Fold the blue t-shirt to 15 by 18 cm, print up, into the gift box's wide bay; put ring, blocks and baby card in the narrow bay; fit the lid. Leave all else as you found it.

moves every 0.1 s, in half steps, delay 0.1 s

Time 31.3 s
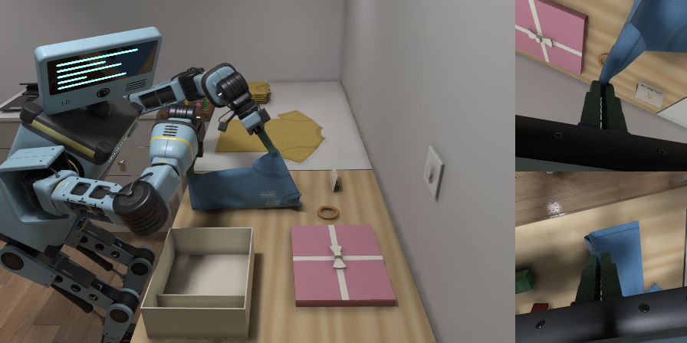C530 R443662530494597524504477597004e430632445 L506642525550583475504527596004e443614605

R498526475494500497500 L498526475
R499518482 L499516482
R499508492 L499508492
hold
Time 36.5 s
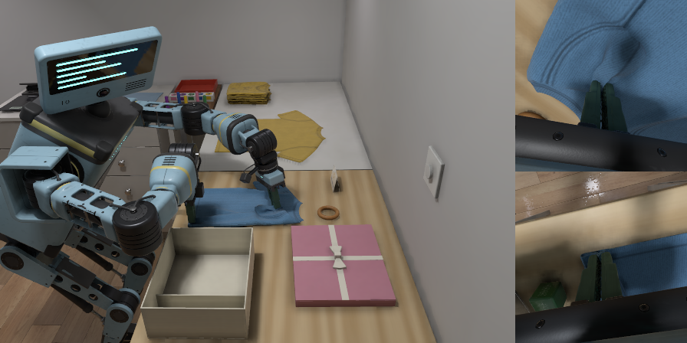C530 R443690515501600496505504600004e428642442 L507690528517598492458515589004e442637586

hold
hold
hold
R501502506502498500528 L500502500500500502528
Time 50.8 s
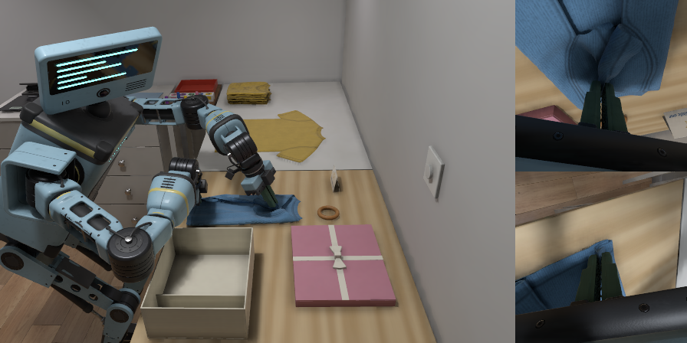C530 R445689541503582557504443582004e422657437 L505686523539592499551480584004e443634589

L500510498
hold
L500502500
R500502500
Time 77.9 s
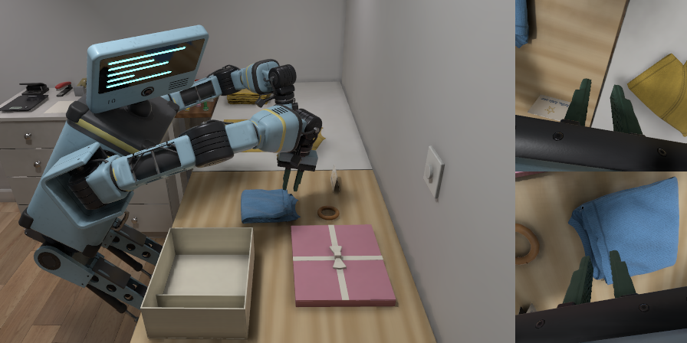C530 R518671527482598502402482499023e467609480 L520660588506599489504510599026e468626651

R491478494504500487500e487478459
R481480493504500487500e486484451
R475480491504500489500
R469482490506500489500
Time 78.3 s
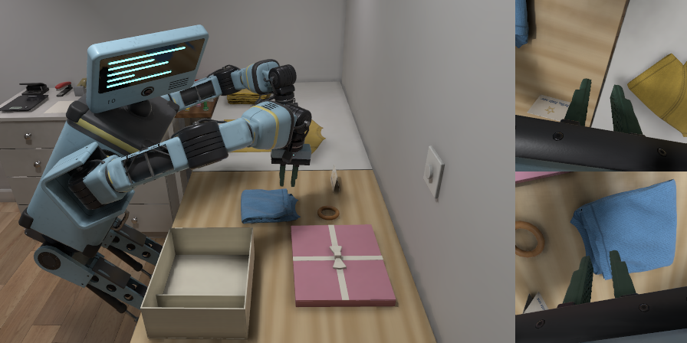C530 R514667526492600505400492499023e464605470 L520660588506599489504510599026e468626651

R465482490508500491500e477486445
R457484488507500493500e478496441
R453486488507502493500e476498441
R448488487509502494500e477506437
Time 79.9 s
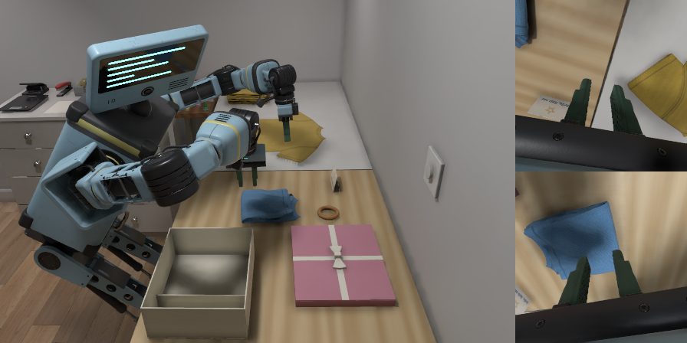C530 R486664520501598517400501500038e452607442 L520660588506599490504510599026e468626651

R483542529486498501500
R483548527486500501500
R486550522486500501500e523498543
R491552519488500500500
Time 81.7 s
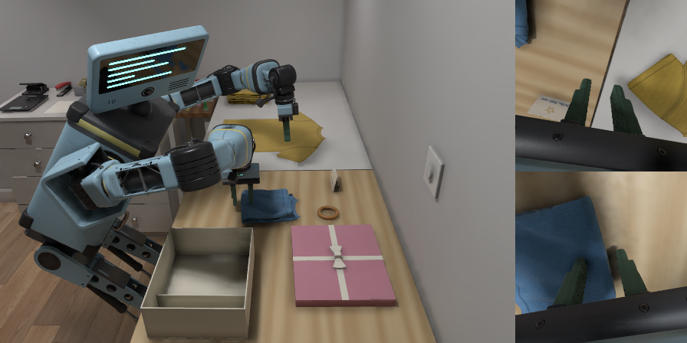C530 R482686528500600500400500499038e462611457 L520660588506599489504510599026e468626651

R500510500
R500510500
R500510500e501498504
R500510500
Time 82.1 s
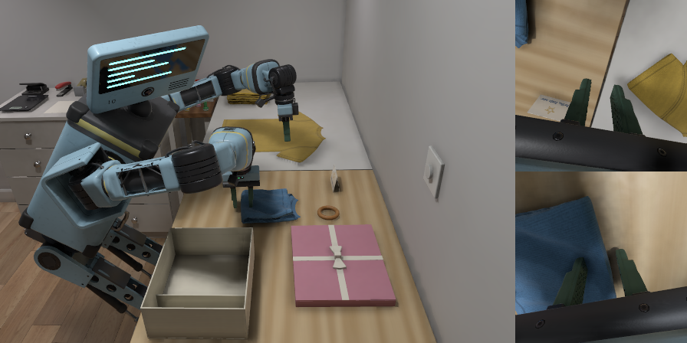C530 R482688528500600500400500499038e463612457 L520660588506599489504510599026e468626651

R500510500
R500510500
R500510500
R500510500
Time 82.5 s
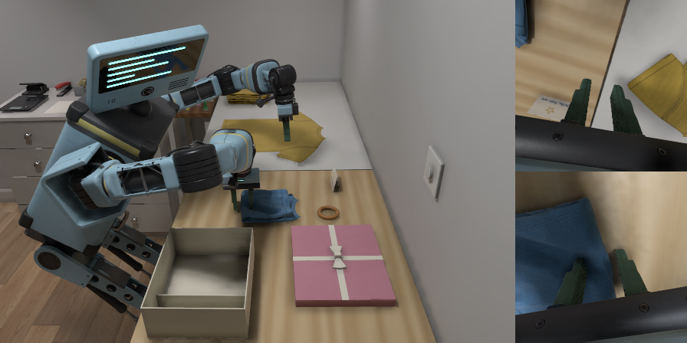C530 R482690528500600500400500499038e463613457 L520660588506599489504510599026e468626651

R500510500
R500510500
R500500500
hold
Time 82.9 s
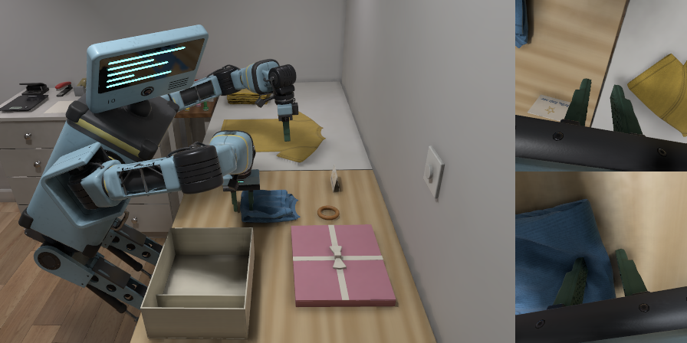C530 R482691528501600500400501499038e463613457 L520660588506599489504510599026e468626651

hold
hold
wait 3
R498502500
R498504500
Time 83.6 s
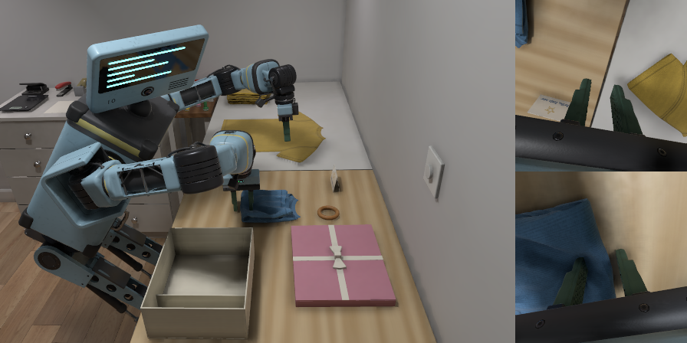C530 R481691528500600500400500499038e463613457 L520660589506599489504510599026e468626651

R500504500
hold
R500504500
hold
hold
R498504500500500502497
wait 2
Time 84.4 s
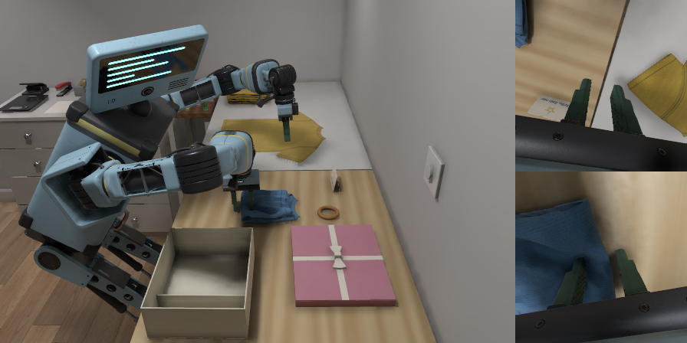C530 R481691528500600500400500499035e463613457 L520660588506599489504510599026e468626651

R500504500500500500497
hold
R498504500500500502497
hold
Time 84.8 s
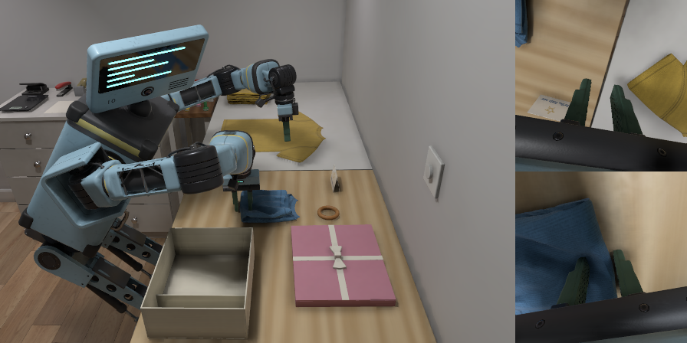C530 R482691528501600500400501499029e463613457 L520660588506599489504510599026e468626651

R498504500500500502497
hold
R498504500500500502497
hold
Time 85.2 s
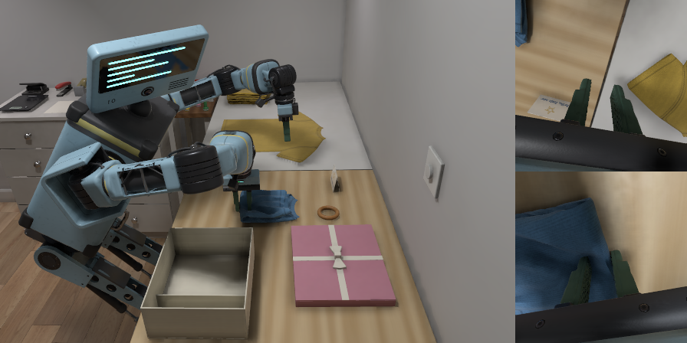C530 R482691528501600500400501499024e463614457 L520660589506599489504510599026e468626651

R498504500500500502497
hold
R498506500500500502497
hold
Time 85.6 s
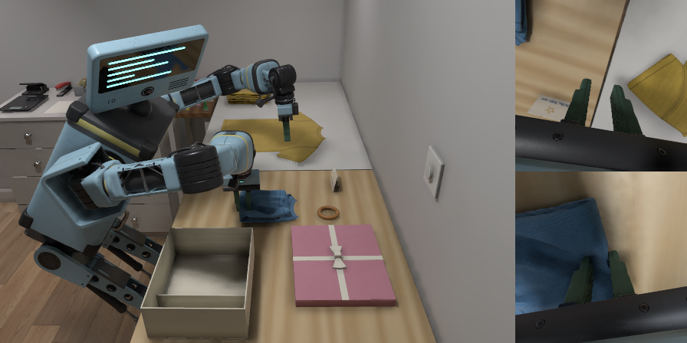C530 R482691529500600500400500499018e463614458 L520660588506599489504510599026e468626651

R498504500500500502497
hold
R498504500500500500497
hold
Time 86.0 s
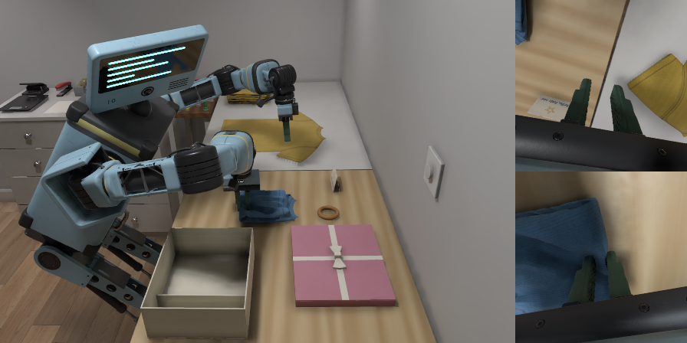C530 R482691529500600500400500499013e463614458 L520660589506599489504510599026e468626651

R498504500500500502497
hold
R498506498500500502497
hold
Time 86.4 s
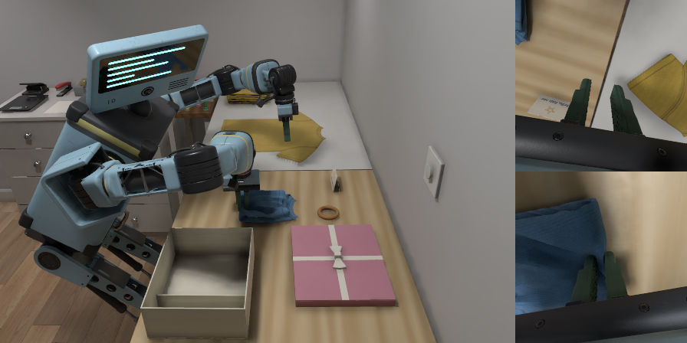C530 R482691529500600500400500499007e463614458 L520660589506599489504510599026e468626651

R498504498
hold
R498506500500500500497
hold
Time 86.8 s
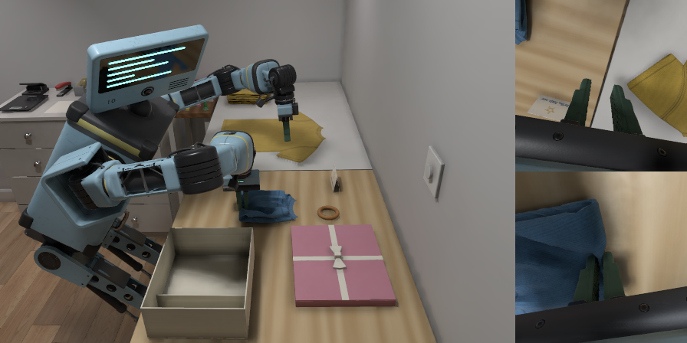C530 R481691529500600500400500500004e463614457 L520660589506599489504510599026e468626651

R500504498
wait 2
R500504500500500502508
hold
R500506500500500500500
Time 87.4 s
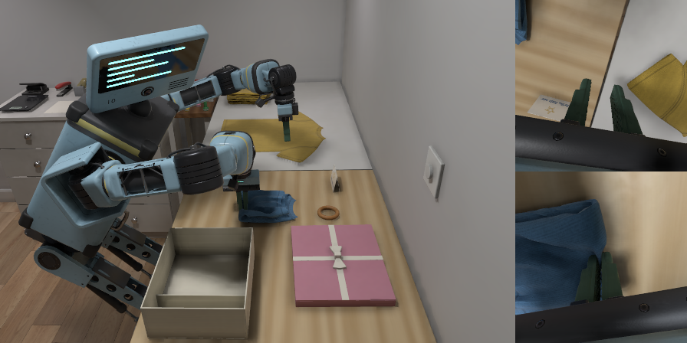C530 R481691529500600500400500499005e463614457 L520660588506599489504510599026e468626651

hold
R500504498
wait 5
R500504500500500500504
hold
hold
hold
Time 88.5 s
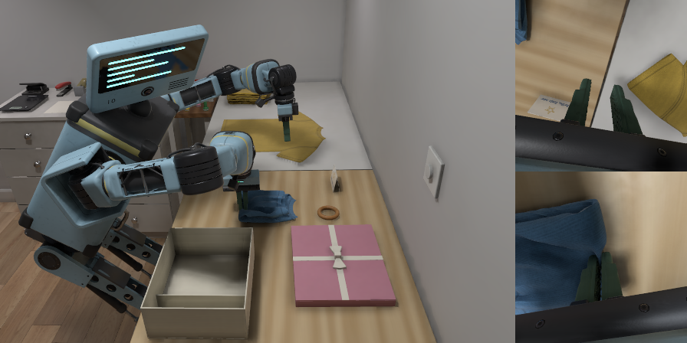C530 R481691529500600500400500499004e463614457 L520660588506599489504510599026e468626651

hold
R502490498
R504478499
R508464499
R511454498
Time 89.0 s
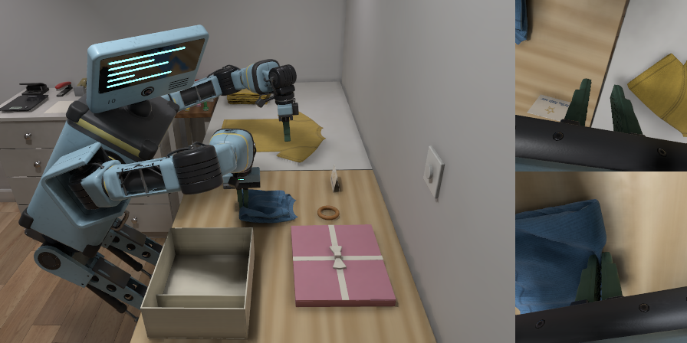C530 R482687528500600500400500499004e462612457 L520660588506599489504510599026e468626651

R513448498
R516448499498500500500e491474505
R518448499e491472506
R518448499498500498500
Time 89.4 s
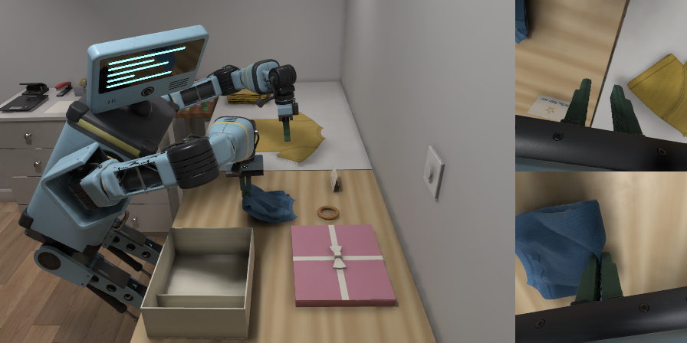C530 R486675528500600500400500499004e460607457 L520660589506599489504510599026e468626651

R518450499
R518450499499500496500
R515450497
R511450496501500496500
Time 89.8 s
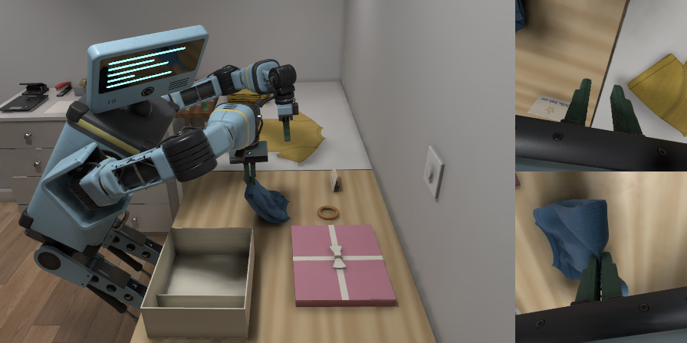C530 R489664528502600499400502499004e459603457 L520660589506599489504510599026e468626651

R507448493501500496500e495496493
R504448491499500496500e495498491
R504448489499500496500e495498491
R504446489501502496500e494496491
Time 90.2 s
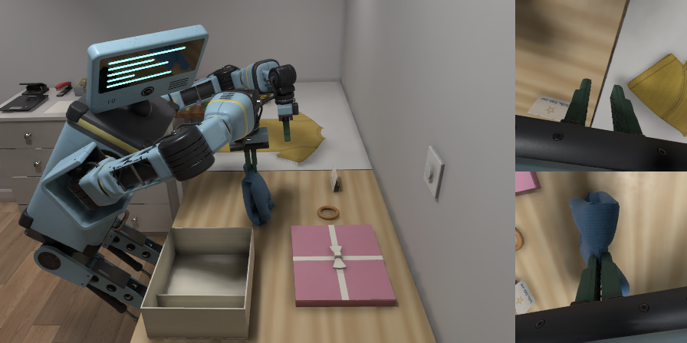C530 R490653526506600499400506499004e458602456 L520660588506599489504510599026e468626651

R502448486501502496500e492494490
R503448484499502496500
R501450482
R501452482499500496500
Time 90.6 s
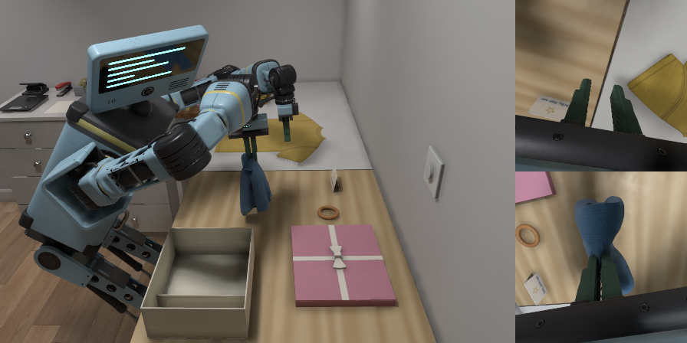C530 R491641522508600499400508500004e455600454 L520660589506599489504510599026e468626651

R502458478
R501460474500502498500
R497462471500502498500
R496464467499500496500e478486478
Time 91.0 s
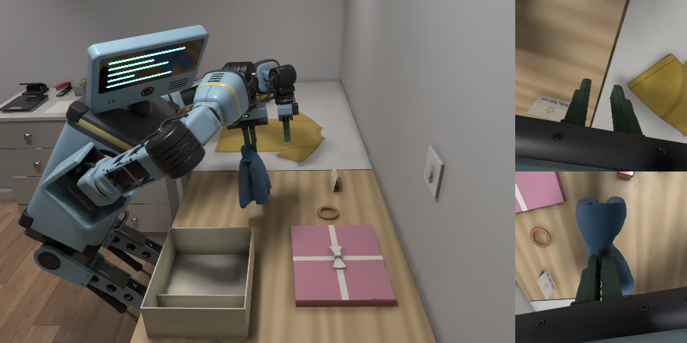C530 R491633517510599499401510501004e452597451 L520660588506599489504510599026e468626651

R495466460e474486473
R492468456500502498500
R490470452500502498500
R490474452
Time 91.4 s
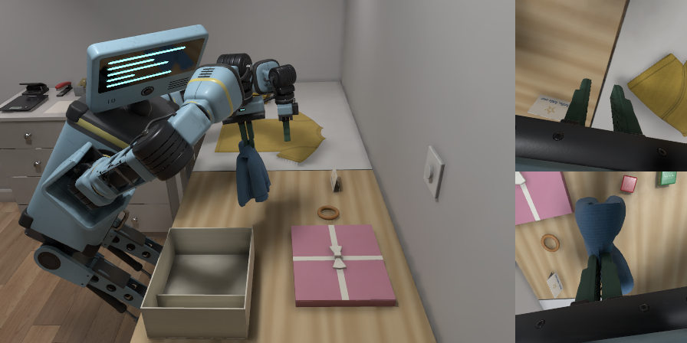C530 R489626508513599499401513502004e447596444 L520660588506599489504510599026e468626651

R491480460500502498500
R493486472
R497492485
hold
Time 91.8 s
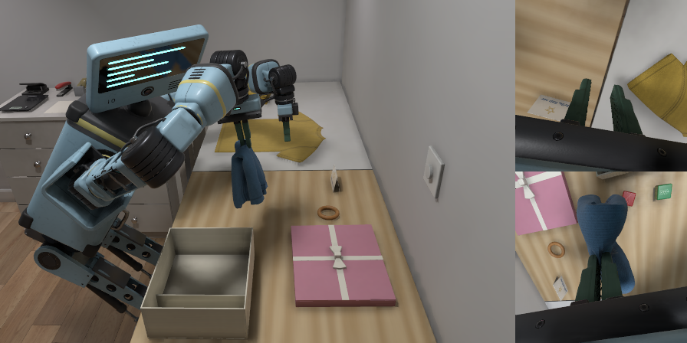C530 R488622501514599499401514502004e444596440 L520660588506599489504510599026e468626651

hold
hold
hold
hold
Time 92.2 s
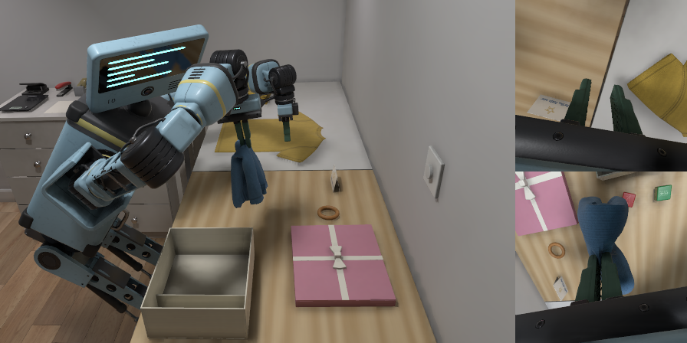C530 R488622501513599499401513502004e444596440 L520660588506599489504510599026e468626651

hold
hold
hold
hold
hold
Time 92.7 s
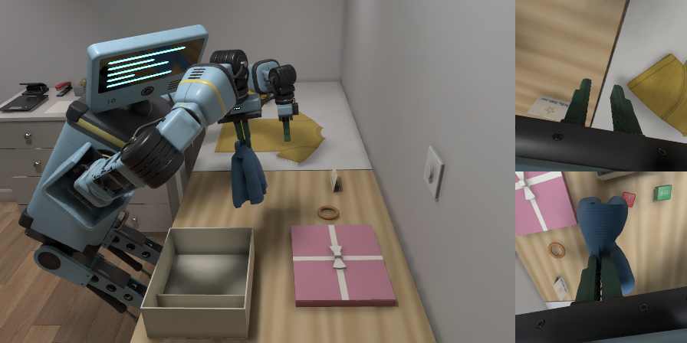C530 R488622501513599499401513502004e444596440 L520660588506599489504510599026e468626651

hold
R503500496500508500500
R506498491502516498500
R508498487502524498500e491494496
R509498483504530499500e491494496
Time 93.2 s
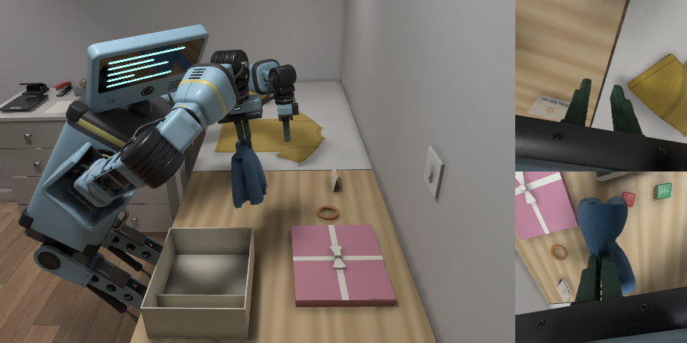C530 R489622500514599499402514511004e443596440 L520660589506599489504510599026e468626651

R509498483504534499500e493496495
R509496481504536499500e493496495
R509498481504534499500e493498495
R509500481504534501500e495500495
